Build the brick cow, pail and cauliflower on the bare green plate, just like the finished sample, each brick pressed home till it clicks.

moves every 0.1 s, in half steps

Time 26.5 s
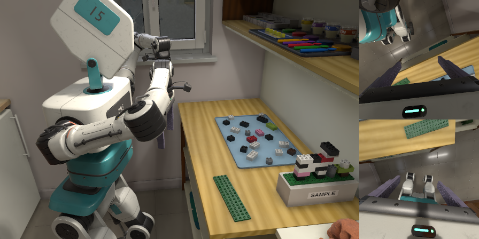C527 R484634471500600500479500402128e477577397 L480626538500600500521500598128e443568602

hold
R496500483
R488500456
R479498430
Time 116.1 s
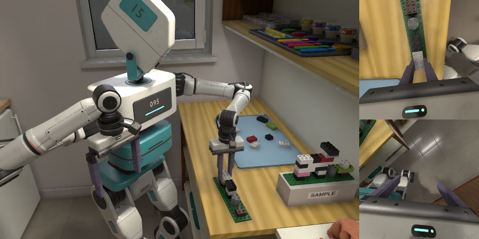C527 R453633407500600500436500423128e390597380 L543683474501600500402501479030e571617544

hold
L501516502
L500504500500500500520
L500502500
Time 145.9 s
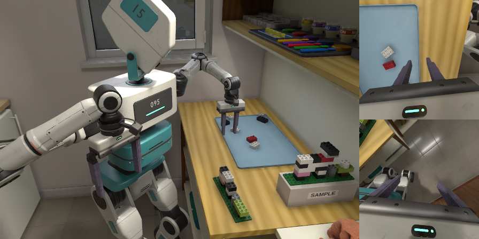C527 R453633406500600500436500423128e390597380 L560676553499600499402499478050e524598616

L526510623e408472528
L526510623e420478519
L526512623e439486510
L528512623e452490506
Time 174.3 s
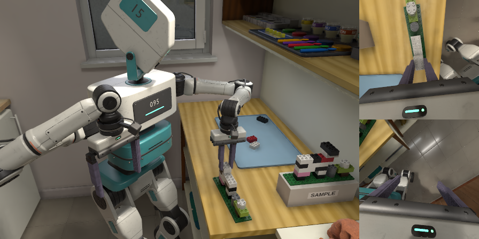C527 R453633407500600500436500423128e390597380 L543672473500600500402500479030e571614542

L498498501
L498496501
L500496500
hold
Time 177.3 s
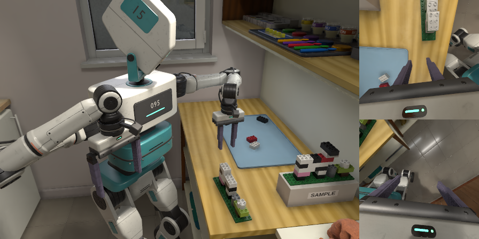C527 R453633406500600500436500423128e391598380 L549668509500600500405500470050e564610579

L522518622502492499500e411478635
L522518622502490499500
L520518623502490501500
L522516622500490500500
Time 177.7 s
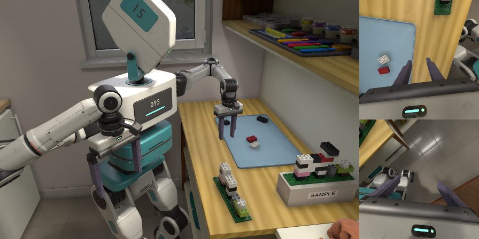C527 R453633406500600500436500423128e390597380 L554672537500600500407500464050e540604607

L522516622500490500500e374474570
L522516622502490499500e381480552
L521518621502490499500e392484537
L520518623502492499500
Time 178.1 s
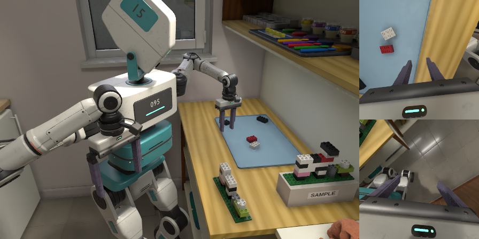C527 R453633406500600500436500423128e390597380 L559676564500600499410499457050e513599620

L522516622502492499500
L522516622502490499500
L521516621502490499500e448498505
L519518619502492499500e463502501
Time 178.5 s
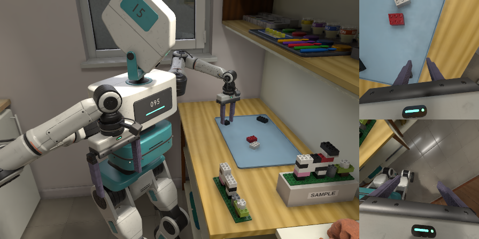C527 R453633406500600500436500423128e390597380 L563680591500600499413499450050e498596622

L519518613502492499500e476506502
L518516601502492499500
L513524573
L507530544
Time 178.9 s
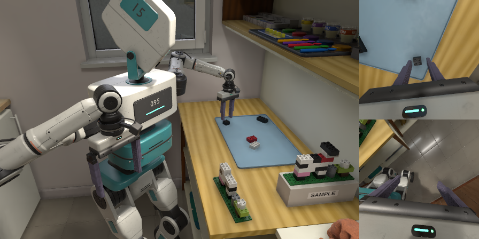C527 R453633406500600500436500423128e390597380 L566685610499600499416499446050e495597623

L505518519
hold
hold
hold
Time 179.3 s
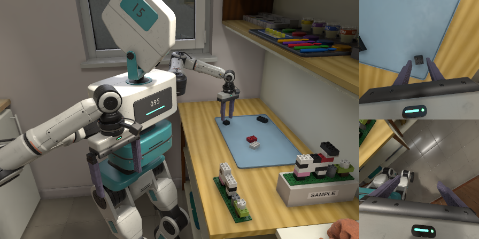C527 R453633406500600500436500423128e390597380 L567686612500600500415500447050e496598623

L500518500500498500500
L500534500
L502530499
L502518499
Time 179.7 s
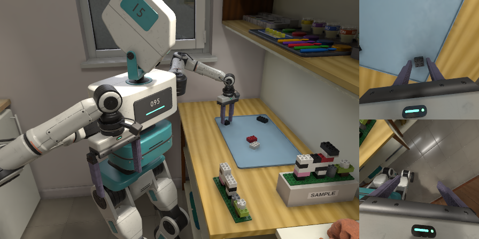C527 R453633406500600500436500423128e390597380 L567692612500600500416500446050e497599623

L500508500
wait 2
L500500500500500500470
L500502500
hold
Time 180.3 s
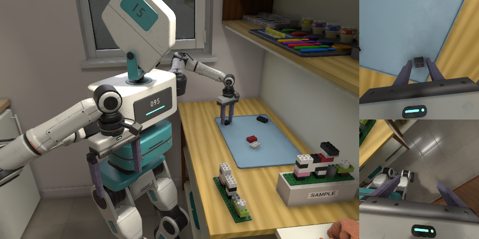C527 R453633406500600500436500423128e390597380 L567693612500600500416500446050e497599623

hold
hold
hold
hold
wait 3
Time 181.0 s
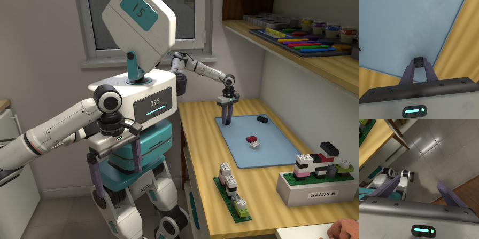C527 R453633406500600500436500423128e390597380 L567693612500600500416500446030e497599623

L496492468e498502501
L490484432e500500500
L487478404500502500500e508494498
L485474386500506500500e520492497
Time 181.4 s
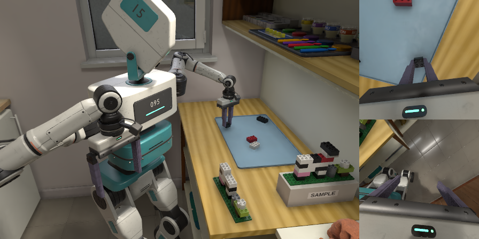C527 R453633406500600500436500423128e390597380 L565689596500600501415501447030e498598622

L483472378500508500500e529500499
L483472378498508501500e541506498
L485474380498508501500e556508494
L483474380499508502500e573512487
